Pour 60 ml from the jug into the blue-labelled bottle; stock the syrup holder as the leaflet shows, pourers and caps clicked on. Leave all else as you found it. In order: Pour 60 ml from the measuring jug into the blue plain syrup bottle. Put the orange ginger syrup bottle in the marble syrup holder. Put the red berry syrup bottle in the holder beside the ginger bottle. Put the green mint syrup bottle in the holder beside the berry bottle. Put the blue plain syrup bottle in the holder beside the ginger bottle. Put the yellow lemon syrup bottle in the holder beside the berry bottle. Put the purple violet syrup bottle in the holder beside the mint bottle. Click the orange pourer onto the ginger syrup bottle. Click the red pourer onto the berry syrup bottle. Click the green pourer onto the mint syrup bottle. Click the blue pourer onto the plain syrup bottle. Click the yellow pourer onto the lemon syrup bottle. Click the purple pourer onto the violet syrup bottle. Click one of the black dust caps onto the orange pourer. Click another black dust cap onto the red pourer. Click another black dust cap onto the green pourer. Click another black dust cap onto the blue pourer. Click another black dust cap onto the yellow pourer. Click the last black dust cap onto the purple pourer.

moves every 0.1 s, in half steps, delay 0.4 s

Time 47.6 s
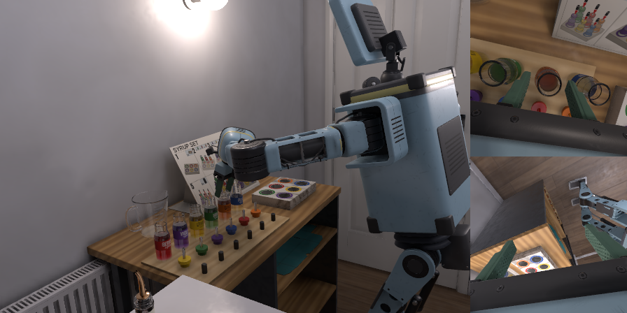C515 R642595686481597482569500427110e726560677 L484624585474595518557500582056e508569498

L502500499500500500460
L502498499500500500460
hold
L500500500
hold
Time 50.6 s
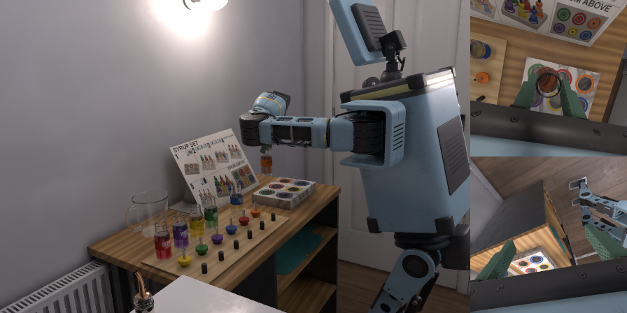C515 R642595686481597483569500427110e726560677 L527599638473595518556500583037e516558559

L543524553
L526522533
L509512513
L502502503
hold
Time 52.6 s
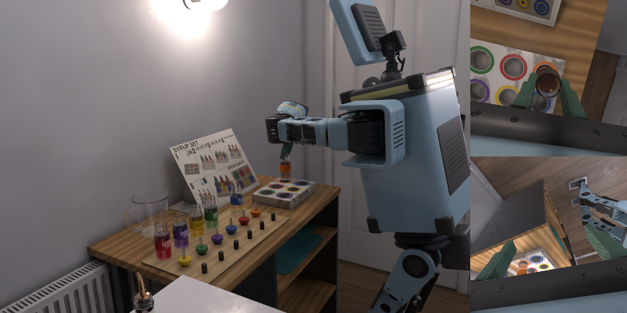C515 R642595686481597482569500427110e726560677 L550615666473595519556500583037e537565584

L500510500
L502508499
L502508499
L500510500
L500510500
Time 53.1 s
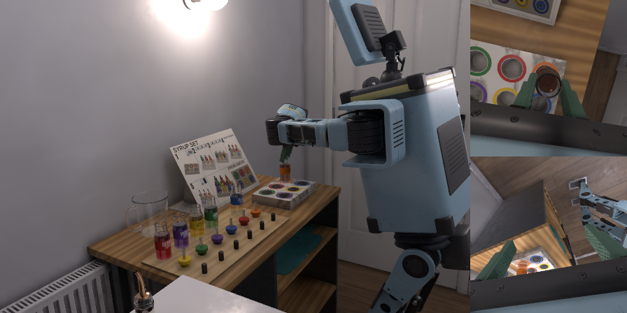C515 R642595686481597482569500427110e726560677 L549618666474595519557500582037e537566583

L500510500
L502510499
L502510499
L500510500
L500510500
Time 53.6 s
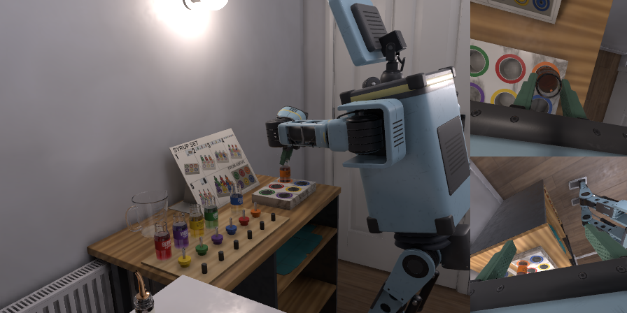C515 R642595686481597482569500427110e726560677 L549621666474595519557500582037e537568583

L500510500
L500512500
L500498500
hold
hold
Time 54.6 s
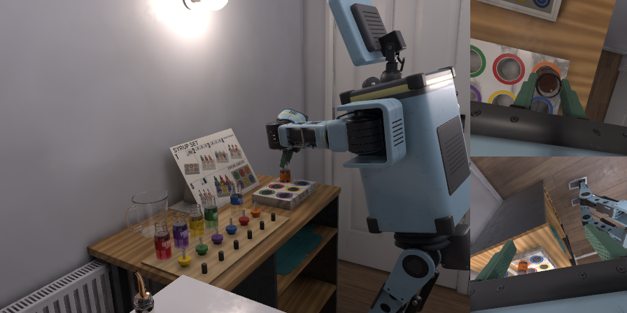C515 R642595686481597482569500427110e726560677 L549624666474595518557500582037e538570583

hold
hold
hold
hold
L498478497
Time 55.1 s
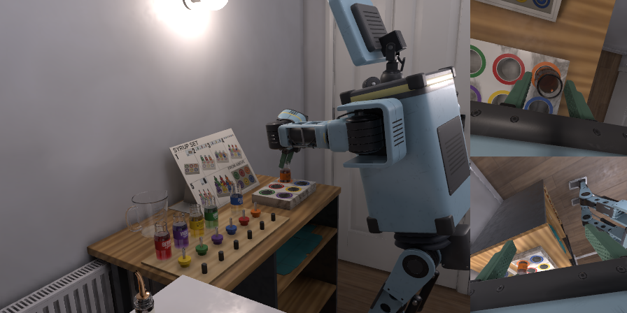C515 R642595686481597482569500427110e726560677 L549624666473595519557500582055e538570583

L492456489
L473458463500498500500
L453478435500494500500
L438490419500494500500
L434494412499494498500
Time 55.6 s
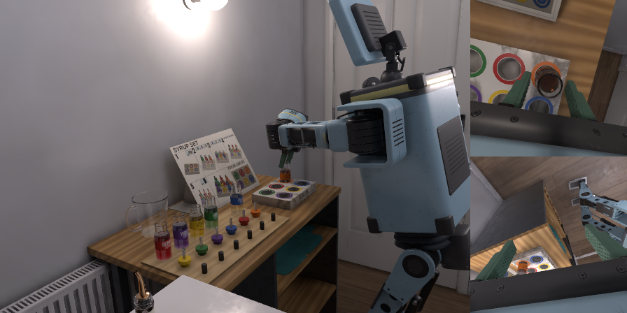C515 R642595686481597482569500427110e726560677 L549622666474595519557500582055e537569583

L433496408499494498500
L434498409498496501500e445494411
L435498411498496501500e452492411
L434498409499494498500e459494406
L432498411499494498500
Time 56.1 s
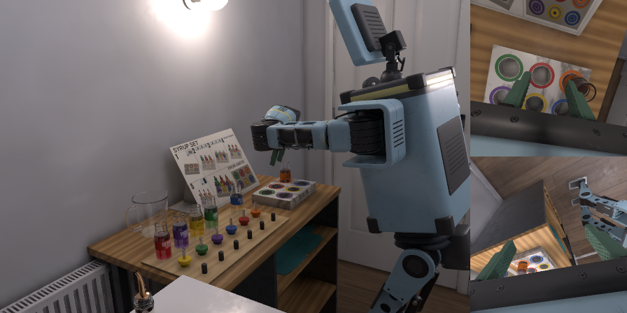C515 R642595686481597482569500427110e726560677 L536616649473595518554499584055e522567568

L432496411500494500500
L435498411498494501500
L435498411498494501500
L434498409500494500500
L434498409500494500500
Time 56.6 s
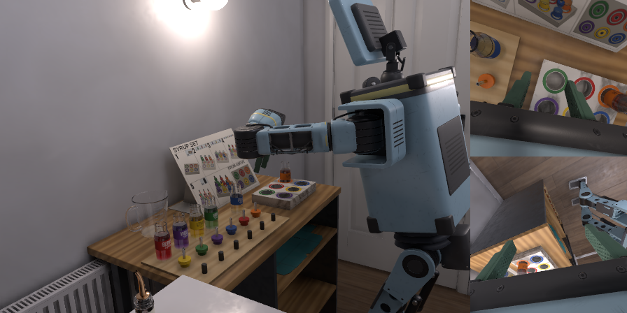C515 R642595686481597482569500427110e726560677 L518615625472595516550500587055e509566542

L434496409
L435496411497496500500
L432498411498494501500e513486416
L434498412500494500500
L434496409500494500500
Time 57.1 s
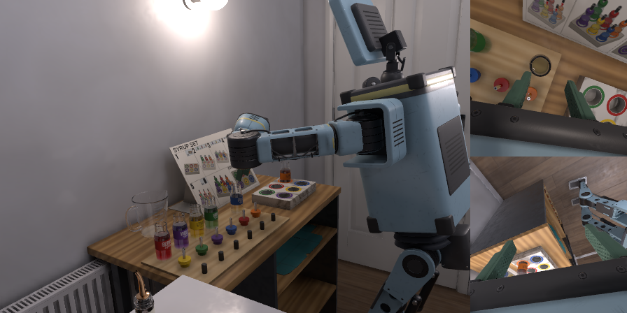C515 R642595686481597482569500427110e726560677 L500614600471595515545500589055e506566516

L434498409500494500500
L435498411500494500500
L434496409498494501500
L434496409498494501500
L434498409500494500500
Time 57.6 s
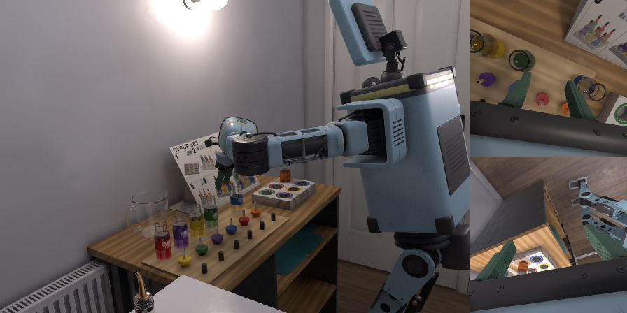C515 R642595686481597482569500427110e726560677 L482614576471595513541500591055e510563492

L434498412500494500500
L435496411
L434498409498496501500
L435500411498494501500
L435502414501494502500
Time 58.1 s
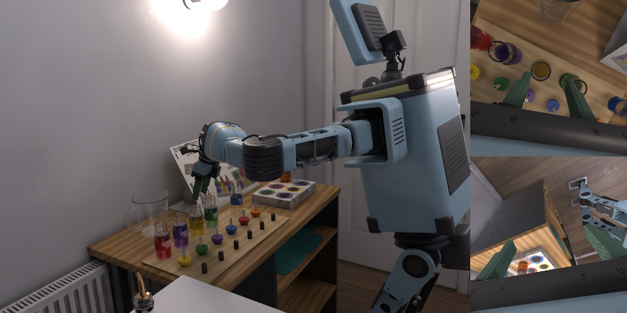C515 R642595686481597482569500427110e726560677 L464613552470595511536500593055e516562477

L441504419501494502500
L455510439
L473512463498498501500
L487508482
hold
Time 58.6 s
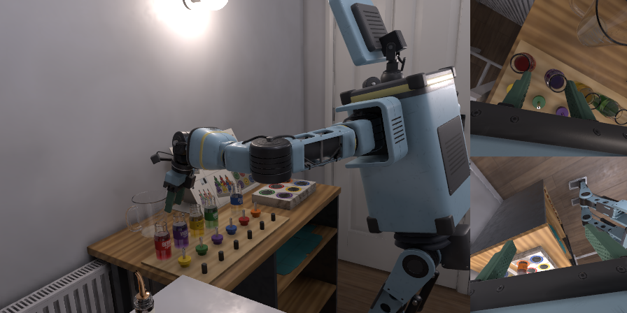C515 R642595686481597482569500427110e726560677 L448613530470595510532500595055e520561471

hold
L500500500
L500504500
L498522501
L500542503502498499500
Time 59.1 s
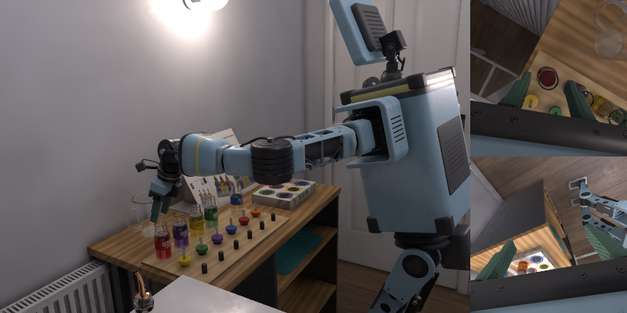C515 R642595686481597482569500427110e726560677 L439615518469595509530500595055e520562471

L500546503e496502505
L500540503
L500520503
hold
hold
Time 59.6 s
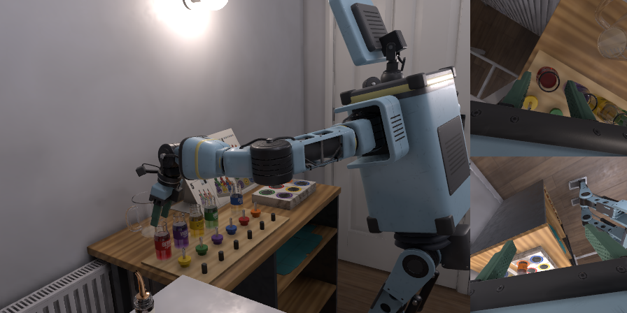C515 R642595686481597482569500427110e726560677 L439619519469595509529500596055e520562471

L500500500500500500460
L500500500500500500460
L500500500500500500460
L500500500500500500464
hold
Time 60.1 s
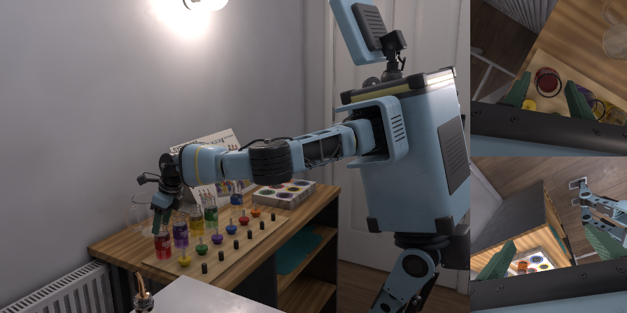C515 R642595686481597482569500427110e726560677 L439625519469595509529500596055e520563472

hold
L500474500
L500444500
L500414500
L501398502
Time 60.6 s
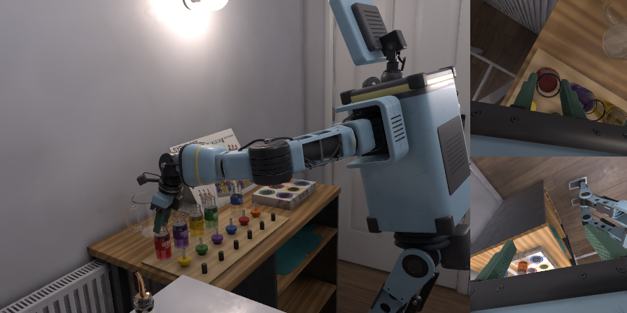C515 R642595686481597482569500427110e726560677 L439625519469595509529500596036e520563472

L501390502
L505396506
L521418529500502500500
L540444555500504500500
L553472573500506500500
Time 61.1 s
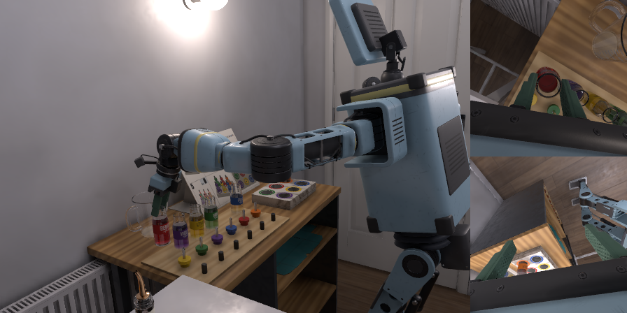C515 R642595686481597483569500427110e726560677 L439608519469595509529500596036e520560471

L561492584500506500500
L564502587500506500500e491494514
L564500587500506500500
L565498586502506499500
L565502586502506499500
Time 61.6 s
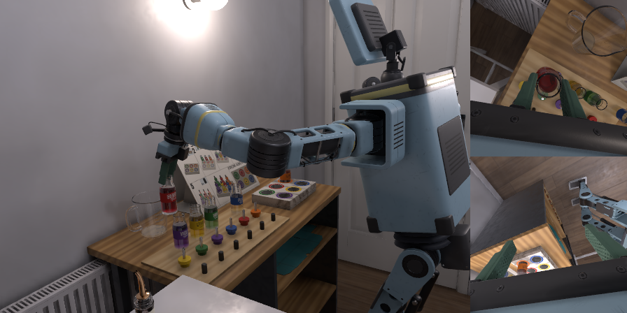C515 R642595686481597482569500427110e726560677 L445590527469595510531500595036e518557473

L564502587500506500500
L564500587500506500500
L564500585500506500500e478494551
L565500586500506500500e478492555
L565498586502506499500e479494562
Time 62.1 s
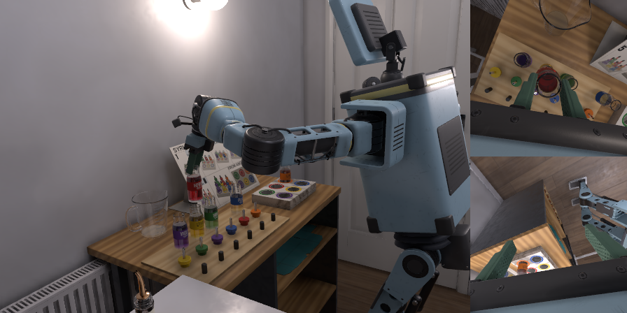C515 R642595686481597483569500427110e726560677 L464590552470595512536500593036e515557479

L565500586502506499500e479496570
L565502586500506500500e480498574
L564500587500506500500e483496579
L565498586500506500500e488494583
L565500586500506500500e494494586
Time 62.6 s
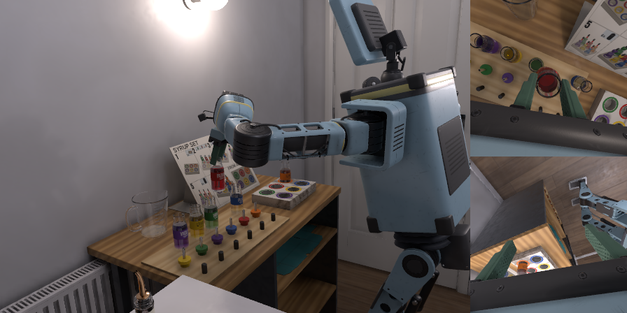C515 R642595686481597483569500427110e726560677 L482590576470595513541500591036e509556494

L564502585502506499500e499496590
L564500585502506499500e503496589
L564500585500506500500e510494592
L562500586500506500500e515494593
L565502586500506500500e521496594
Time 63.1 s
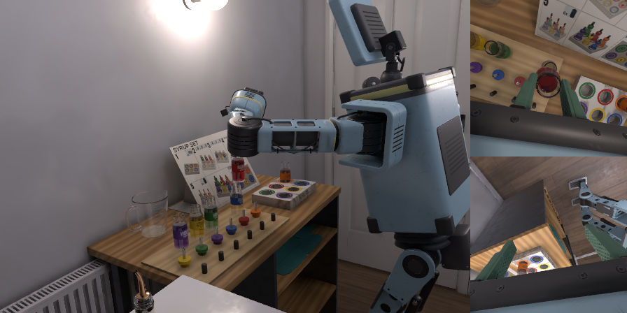C515 R642595686481597483569500427110e726560677 L500591599471595515546500589036e505555516

L564506585500506500500e526498590
L564510585502506499500e532500588
L563518583502506499500e536504583
L559536578500506500500
L555550572501506502500
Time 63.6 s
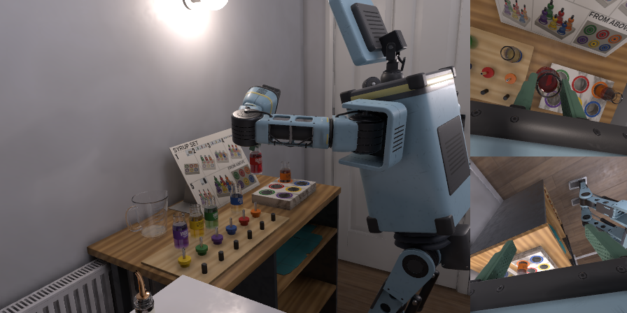C515 R642595686481597482569500427110e726560677 L517592622472595516551500586036e509554541

L543566555
L527576537500502500500
L513566518
L504546505
L500522500
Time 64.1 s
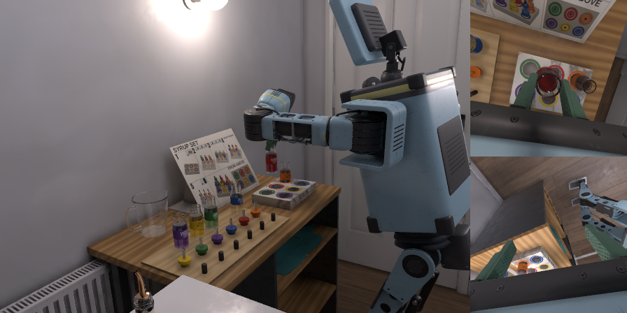C515 R642595686481597482569500427110e726560677 L534599644473595518555500583036e519556564

hold
L502500499
hold
hold
hold
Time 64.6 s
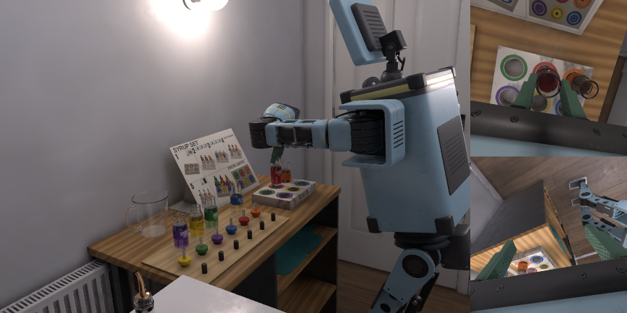C515 R642595686481597482569500427110e726560677 L538614649473595518556500583036e523564568

L500500500
L498504501
L498508501
L500510500
L500510500
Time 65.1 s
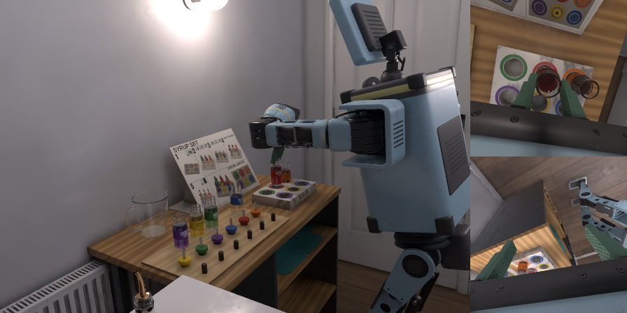C515 R642595686481597482569500427110e726560677 L538614649473595518556500583036e523565568

L500510500
L500510500
L500510500
L500508500
L502508499
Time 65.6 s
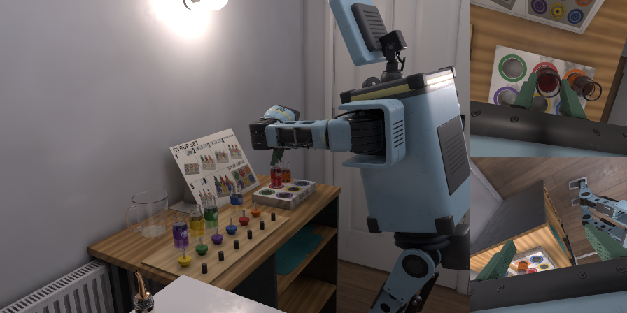C515 R642595686481597482569500427110e726560677 L538617650473595518556500583036e523566568

L502510499
L500512500
L500510500
L500510500
L500510500
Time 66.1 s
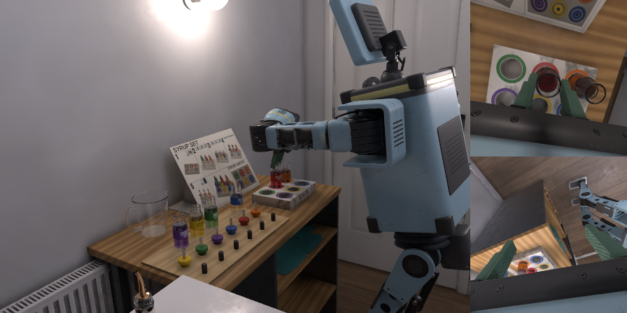C515 R642595686481597482569500427110e726560677 L538620650473595518556500583036e523567568

L499510498
L500508500
L500510500
L500514500
L500498500
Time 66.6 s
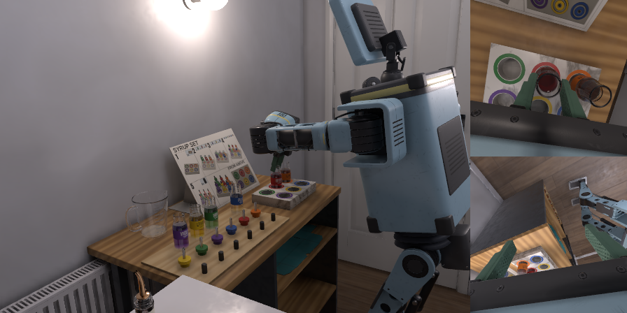C515 R642595686481597482569500427110e726560677 L538623650473595518556500583036e523569568

hold
hold
hold
hold
hold
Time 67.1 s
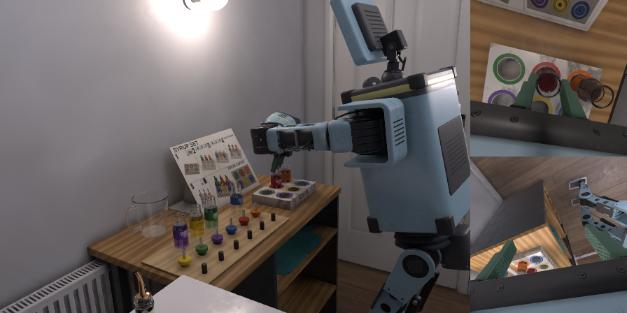C515 R643595685481597482569500427110e726560677 L538624649473594518556501583036e523570568

L500500500500500500518
hold
hold
hold
hold
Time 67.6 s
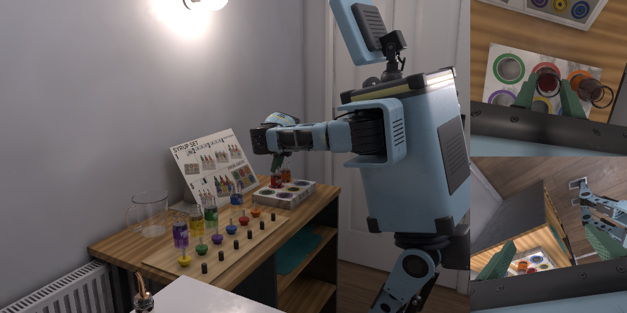C515 R642595686481597482569500427110e726560677 L538624650473595518556500583036e523570568

hold
L498478497
L493460490
L474462467
L456478443
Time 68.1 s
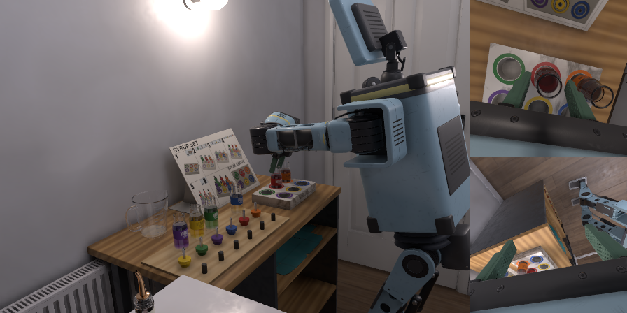C515 R642595686481597482569500427110e726560677 L538624650473595518556500583054e523570568

L441488426
L437492420
L436494418500500500500
L436496418
L436498418500500500500e473490406
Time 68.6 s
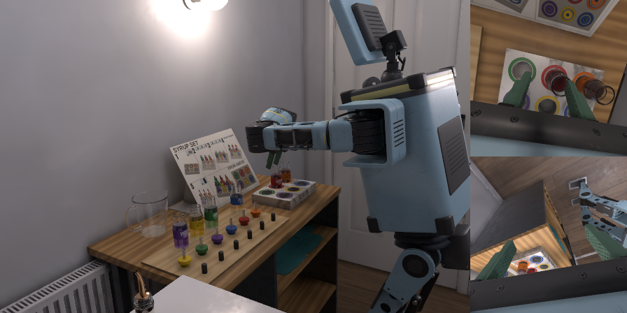C515 R643595686481597482569500427110e726560677 L532617643473595518556500583054e518567561

L436498418
L434496419
L434496419
L436498418
L436498418
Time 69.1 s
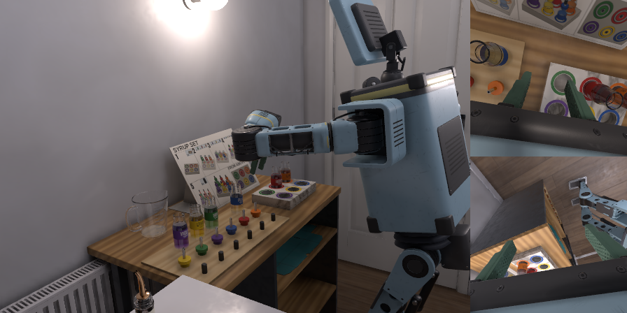C515 R642595686481597482569500427110e726560677 L515615621473595519556499583054e508566536

L437498420
L436498418
L436500418501500502500
L437500420e519488427
L438502421
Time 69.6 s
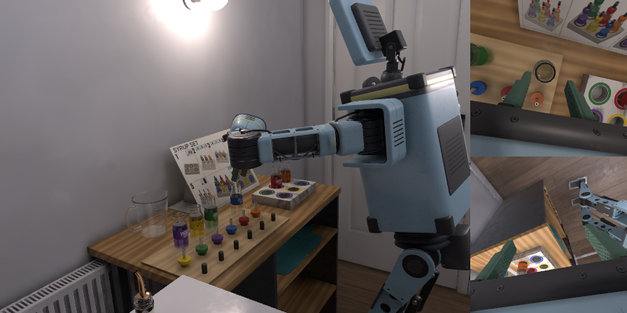C515 R642595686481597482569500427110e726560677 L497615599474595519556499583054e506565512

L444504430
L457510447
L471512467
L487510485
L496504495498500501500
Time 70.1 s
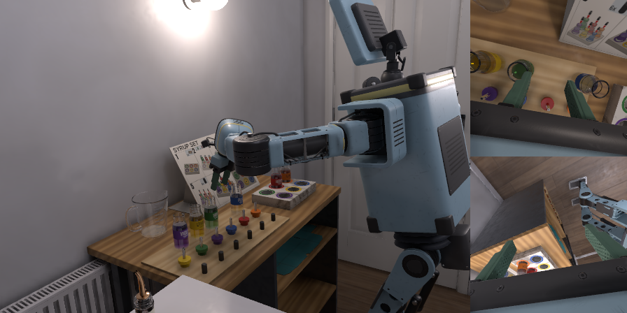C515 R642595686481597482569500427110e726560677 L479614577473594519556499583054e510563491

hold
hold
L502518499
L502536499
L500538500
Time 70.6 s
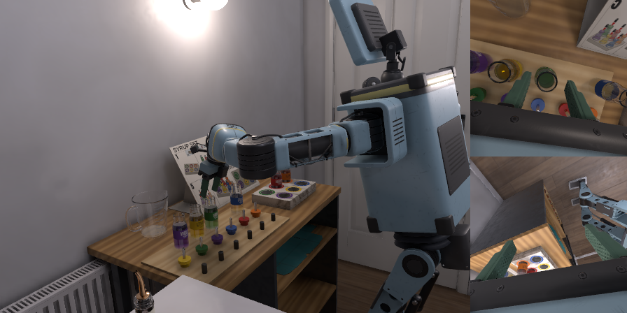C515 R642595686481597482569500427110e726560677 L472617569473595519557499582054e512563485

L500530500
L500518500
hold
hold
L500500500499500498460
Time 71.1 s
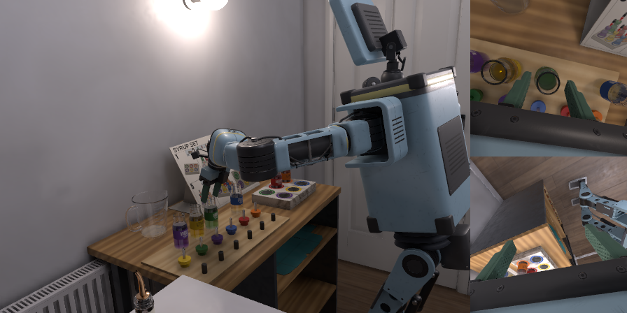C515 R642595686481597482569500427110e726560677 L473622569473595519557500582054e512565486

L500500500499500498460
L500498500500500500460
L500498500500500500490
L500498500500500500490
L500498500498500501490
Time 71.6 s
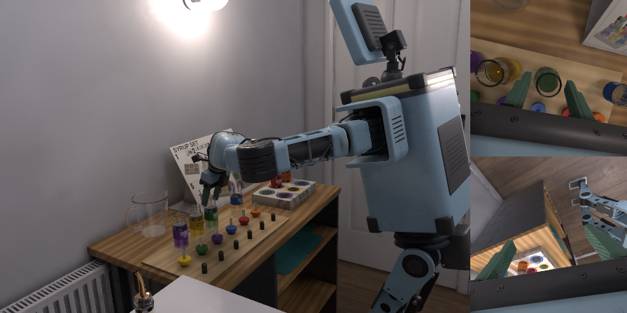C515 R642595686481597482569500427110e726560677 L473625569473595519557500582053e512565486

hold
hold
hold
hold
hold
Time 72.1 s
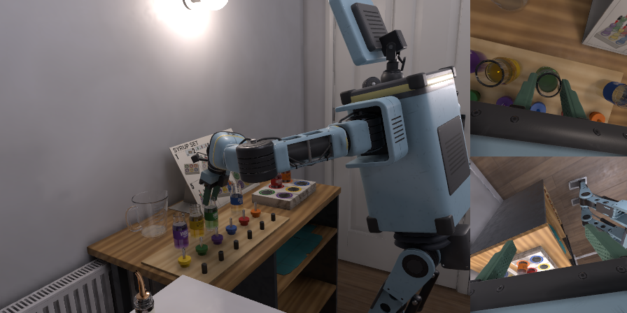C515 R642595686481597482569500427110e726560677 L473625569474595518557500582037e512565486

hold
hold
hold
L502470499
L503438500
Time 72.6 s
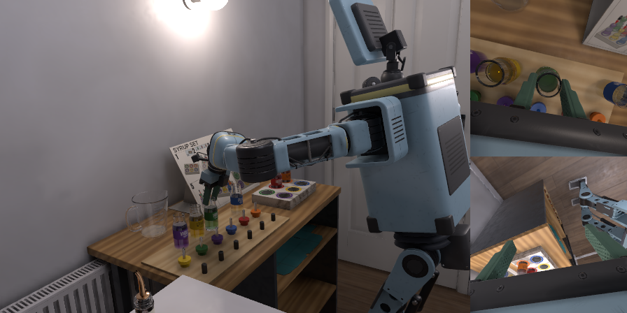C515 R642595686481597482569500427110e726560677 L473625569473595518557501582037e512565486

L506414508
L515402517
L528402532e489468523
L540410548e486468535
L550430562e482476553
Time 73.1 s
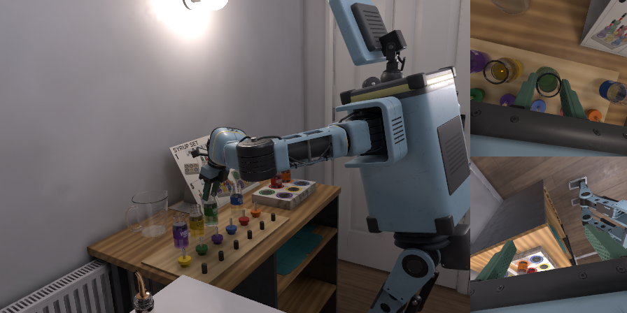C515 R642595686481597482569500427110e726560677 L473620569473595518557501582037e512564486

L561446574e481480563
L565468579502500499500e483486572
L568478584e485486575
L571494584
L571498584
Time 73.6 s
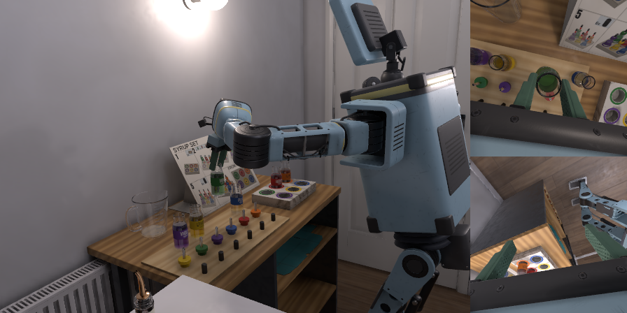C515 R642595686481597483569500427110e726560677 L480596577473595518556501583037e509556494

L568498584
L568504584
L568512584
L570520583e514498591
L566534581
